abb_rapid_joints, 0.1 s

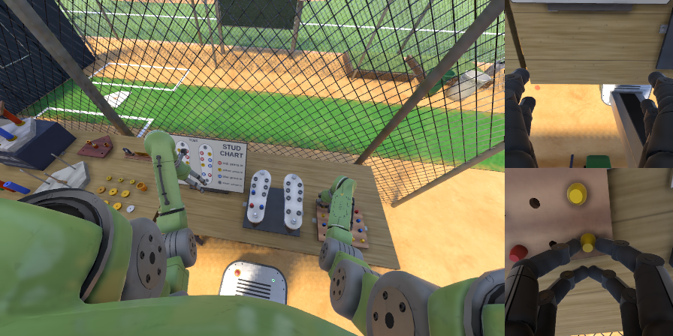R joints 14 14 4 67 153 92 57, 533 -311 46, 14 -2 -99, 16 99 0, 13, tips 18 -15 146, 18 14 146, -18 5 146, -18 -7 146. L joints 26 -31 77 70 68 -158 133, 397 351 286, 0 0 -100, 0 -100 0, 126, tips 18 74 147, 18 -74 147, -18 -74 147, -18 74 147. Torso joints 822. Base. Camera 104 13 917, 56 10 -83, 18 -98 0
T_ROB_R: MoveAbsJ [14.5,14.1,4.4,66.8,153.3,92.2,57.0], vmax, fine, tool0;
T_ROB_R: g_MoveTo 13.5;
T_ROB_R: Set_thumb [18.2,-15.2,146.2];
T_ROB_R: Set_index [18.4,14.3,146.0];
T_ROB_R: Set_middle [-18.4,5.1,146.3];
T_ROB_R: Set_ring [-18.4,-7.5,146.0];
T_ROB_L: MoveAbsJ [25.9,-30.9,77.4,69.9,68.5,-157.8,132.5], vmax, fine, tool0;
T_ROB_L: g_MoveTo 126.1;
T_ROB_L: Set_thumb [18.4,74.0,146.6];
T_ROB_L: Set_index [18.4,-74.1,146.5];
T_ROB_L: Set_middle [-18.4,-74.1,146.5];
T_ROB_L: Set_ring [-18.4,74.1,146.5];
Set_torso [822.0];
Set_base [0.0,0.0,0.0];

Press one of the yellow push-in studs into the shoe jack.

T_ROB_R: MoveAbsJ [14.3,11.5,7.8,71.6,150.2,99.6,54.1], vmax, fine, tool0;
T_ROB_R: g_MoveTo 0.0;
T_ROB_R: Set_thumb [18.2,-11.5,144.9];
T_ROB_R: Set_index [18.4,9.4,144.4];
T_ROB_R: Set_middle [-18.4,0.0,144.3];
T_ROB_R: Set_ring [-18.4,-2.9,144.0];
T_ROB_L: MoveAbsJ [26.0,-30.9,77.4,69.9,68.5,-157.8,132.5], vmax, fine, tool0;
Set_base [-0.1,-0.1,0.0];
